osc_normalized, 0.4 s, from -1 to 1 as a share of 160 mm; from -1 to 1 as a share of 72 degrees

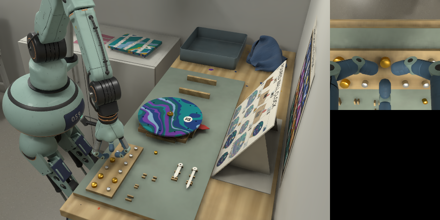R 368 -249 53, 1 0 -100, 50 87 0, 22, tips 0 -19 133, 16 9 133, -16 9 132. Base. Camera 820 -978 836, -28 77 -58, 93 36 2

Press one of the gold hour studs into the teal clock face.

[0.001, -0.003, -0.138, 0.000, 0.000, 0.000, 0.69, 0.000, 0.000, 0.000, 0.000, 0.000, 0.000, 0.000, 0.000, 0.000, 0.000, 0.000, 0.000]
